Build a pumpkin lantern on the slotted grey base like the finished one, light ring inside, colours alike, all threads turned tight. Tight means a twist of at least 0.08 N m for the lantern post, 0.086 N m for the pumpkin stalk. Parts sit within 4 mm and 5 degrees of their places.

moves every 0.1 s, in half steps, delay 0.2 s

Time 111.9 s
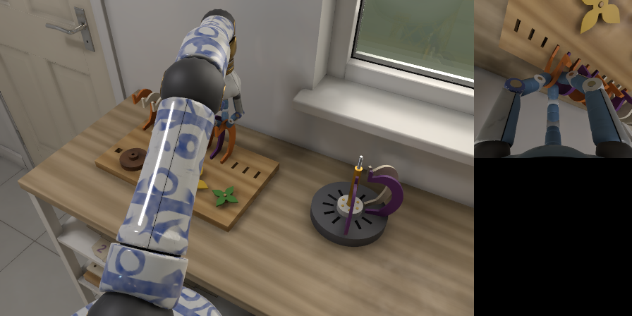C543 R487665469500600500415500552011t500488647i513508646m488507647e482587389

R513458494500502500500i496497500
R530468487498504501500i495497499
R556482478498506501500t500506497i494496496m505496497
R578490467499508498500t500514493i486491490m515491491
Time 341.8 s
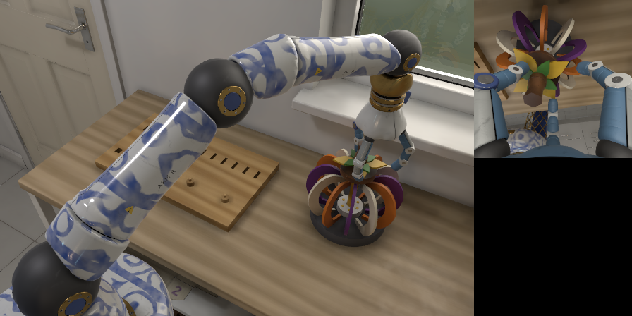C543 R565652418500600501533501406080t500452646i541524646m459524647e492583380

hold
R501490502t500499501
R500480504
R492474510
R483474515t500501500
R478474518
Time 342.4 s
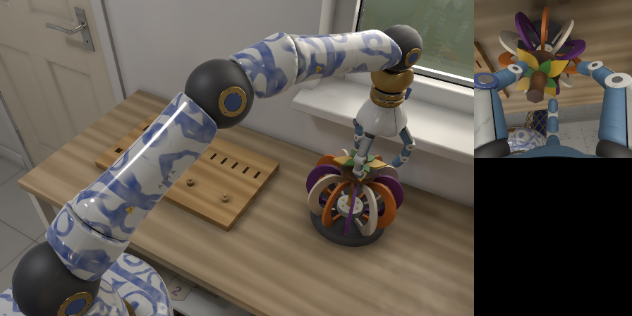C543 R565650419500600501533501406081t500451647i541524646m459524647e493583380

R480478517
R487486510
hold
hold
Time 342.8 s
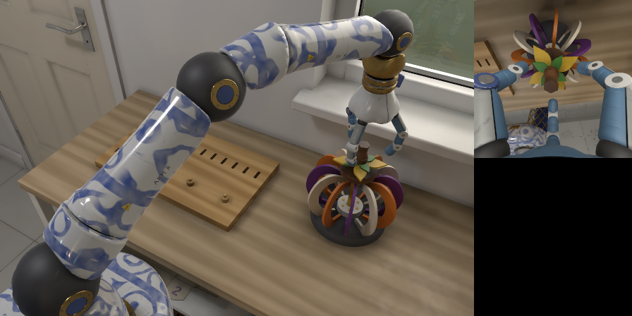C543 R561645422500600501533501406080t500451647i541524646m459524647e490581381

hold
hold
R500500500500482500500t500505499i496498500m504498500
R500500500500462500500
R499500498500454500500t500505500i496498500m504497500
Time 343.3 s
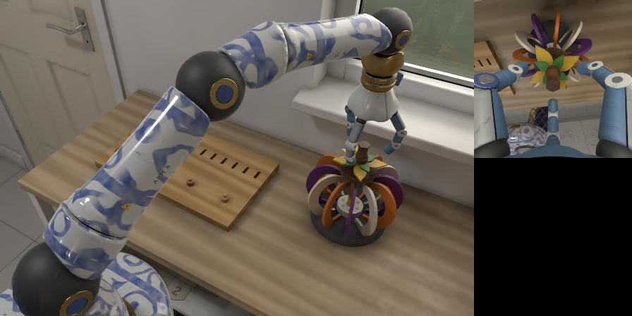C543 R560645422500600501534501406080t500452647i541524646m459524647e490581381

R499500498497454499500t500505500i496498500m504497500
R498500501497454499500t500505500i496497500m504497500
R500500500500456500500t500505500i496497500m504498500
R500500500500472500500t500505500i496497500m504498500
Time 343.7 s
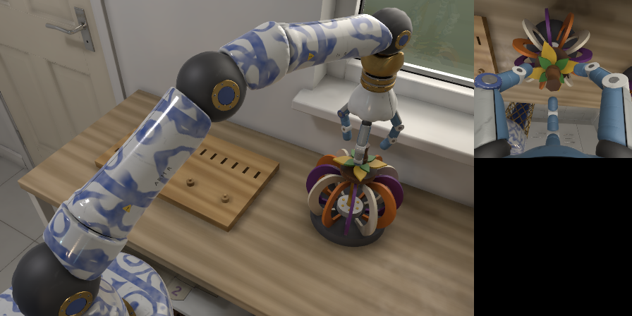C543 R560645422500600500563500422068t500458647i537521647m463521647e490580380

Rt500505500i496498500m505498500
Rt500505500i496498500m504498500
Rt500505500i496498500m504498500
Rt500505500i496498500m504497500
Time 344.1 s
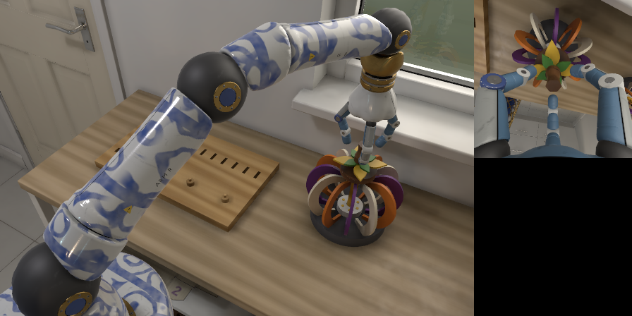C543 R560645422500600500575500434057t500465646i532518647m468518647e490580380

Rt500505500i496498500m504497500
Rt500505500i496498500m504497500
Rt500504500i496498500m504498500
Rt500504500i496498500m504498500
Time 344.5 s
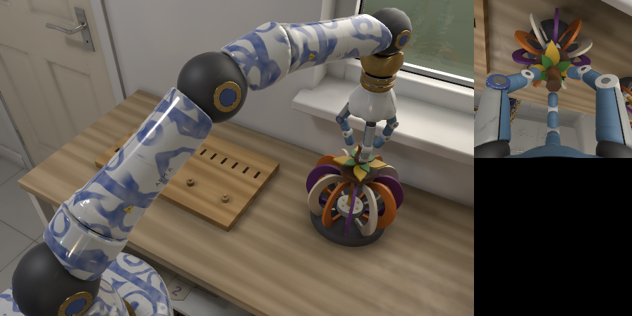C543 R560645422500600500575500433047t500470646i528516647m472516647e490580380

Rt500504500i496498500m504498500
Rt500504500i496498500m504498500
Rt500504500i496498500m504498500
Rt500504500i496497500m504498500
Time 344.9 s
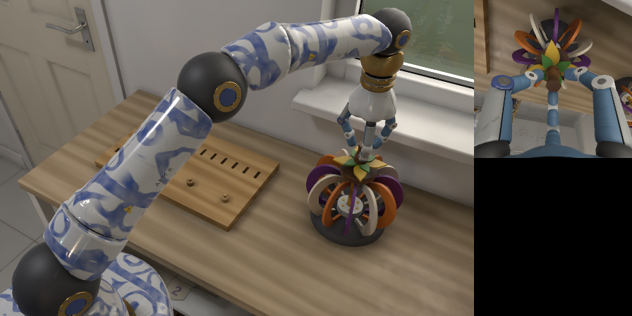C543 R560645422500600500574500433035t500476646i523513647m477513647e490580380

Rt500504500i496497500m504498500
Rt500504500i496497500m504498500
Rt500504500i496498500m504497500
Rt500504500i496498500m504497500
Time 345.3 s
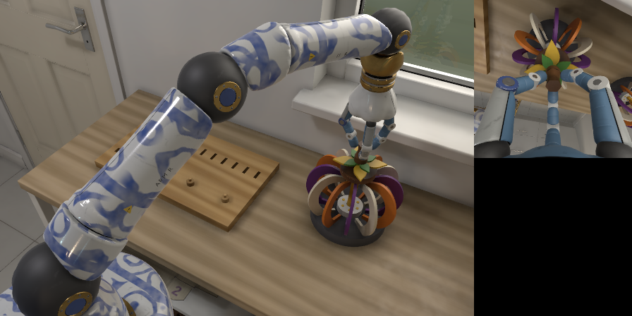C543 R560645422500600500574500433025t500481646i518510647m482511647e490580380

Rt500499500i496498500m505497500
Rt500502499i497499499m503498499
Rt500510495i487493493m513493493
Rt500519491i479488486m522488486
Rt500522488i474485482m526485481
Rt500520489i475486483
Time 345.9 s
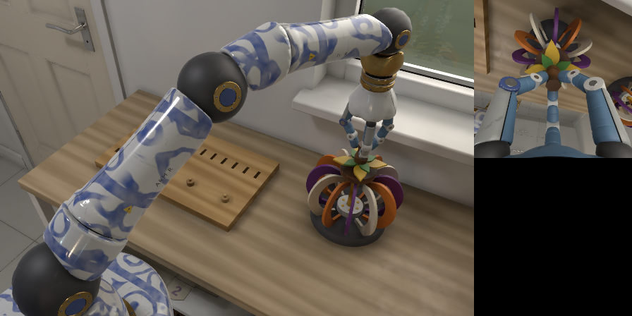C543 R560645422500600500574500433018t500483646i515508647m485508647e490580380

R500498500500502500500
R500498500500506500500
R500498500500508500500
R499498498500510500500
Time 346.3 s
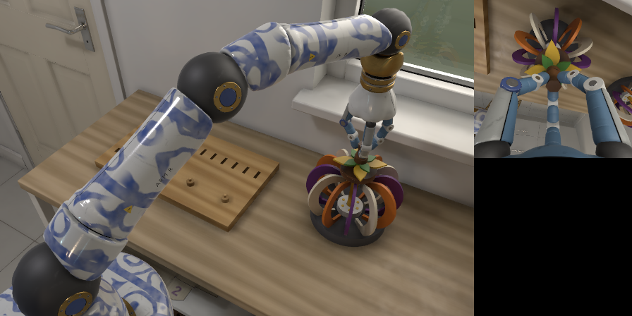C543 R560645422500600500574500433016t500485646i514508646m486508646e490580380

R500498500500514500500i476487484m524485483
R500498500500514500500t500514493i482491489m517489489
R500498500500512500500i481491489m517488489
R500498500500510500500t500516491i478490486m520486486
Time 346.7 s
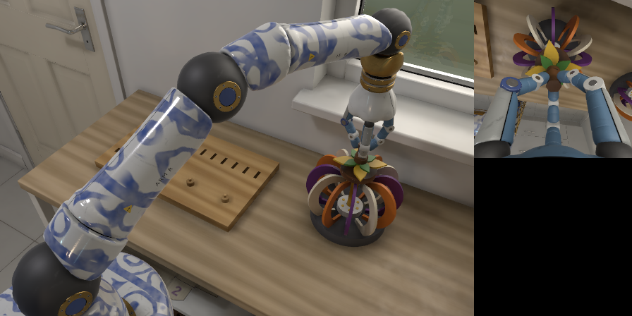C543 R560645422500600500568500427016t500485646i515507646m486509646e490580380

R500498500500510500500t500518490i475489484m522484484
R500498500502508499500t500520489i474488483m523483483
Ri473489483
R500498500500504500500m522482483
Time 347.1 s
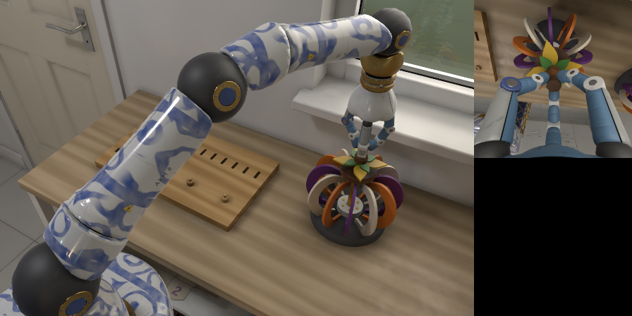C543 R560645422500600500563500423016t500485646i515507646m487510646e490581380

hold
R500498500500504500500
R500500500500500500500
Ri472490482m522481482
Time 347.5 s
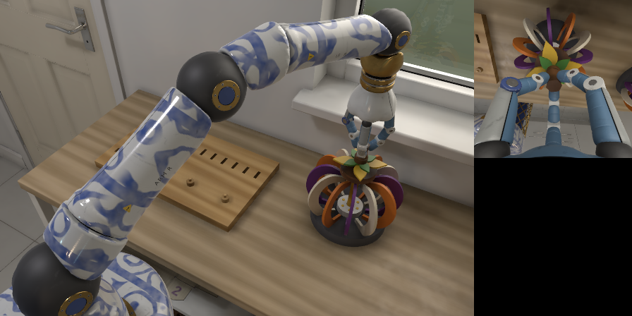C543 R560645422500600500561500421016t500485646i516506646m487510646e490580380

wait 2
Rm521480482
Rt500518489i474489483m522482483
Rt500509496i486496494m510490494
Rt500499500i500500501m500500501
Ri501501500m499501500
R500500500t500499500m499501500
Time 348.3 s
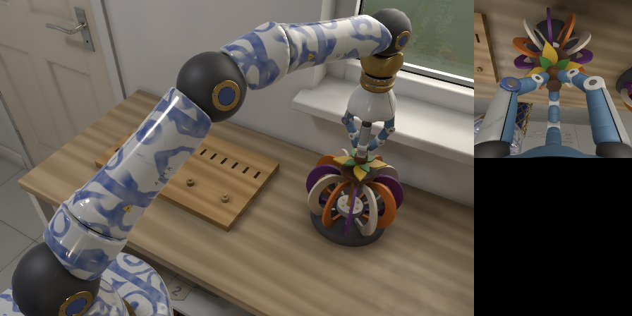C543 R560645422500600500562500421016t500485646i516507646m487510646e490580380

Rt500499500i501501499m499500499
Rt500497499i502502499m498501499
R500496500t500490500i508506500m491503499
R500492500t500485500i512509500m486506500
R500478500t500482501i514510501m484507501
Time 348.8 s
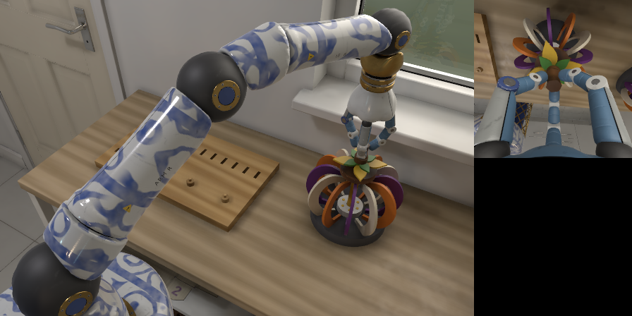C543 R560645422500600500561500421023t500481646i519508646m484512646e490580380

R499462498t500482500i515510500m484508500
R494444494t500487500i511507500m488506500
R485430491
R476420484
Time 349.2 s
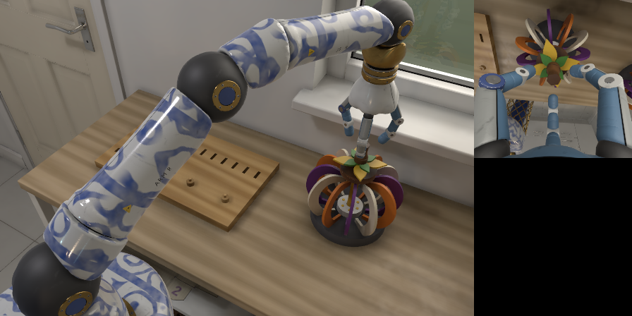C543 R560640422500600500561500421063t500460647i535520647m466520647e490580380

R467414478
R466422476
R471440480
R484466489
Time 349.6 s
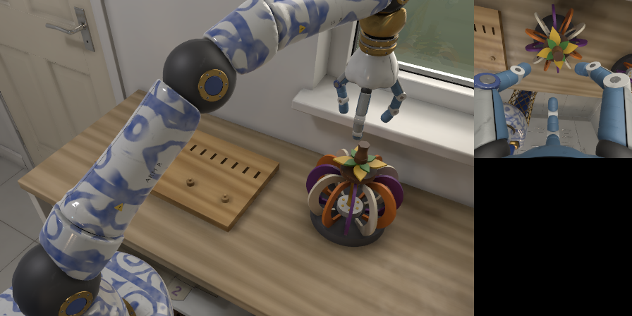C543 R556625419500600501561500421073t500455646i539522646m462522646e487574377

R492486495
R499496498
hold
hold
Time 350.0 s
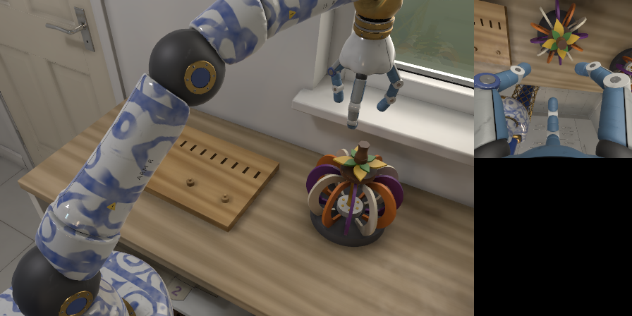C543 R552616417500600500561500421073t500455646i539522646m461522646e483569375

hold
hold
hold
R500500500
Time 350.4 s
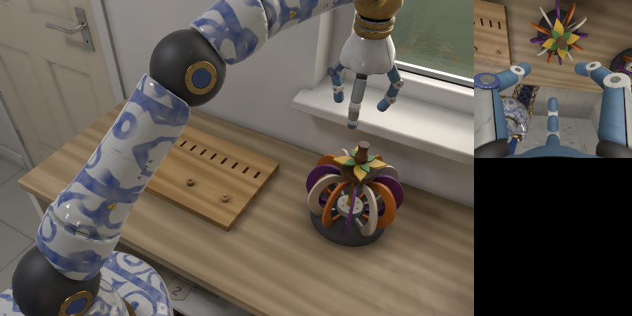C543 R552616416500600500561500421073t500455646i539522646m461522646e484569375

hold
hold
hold
hold
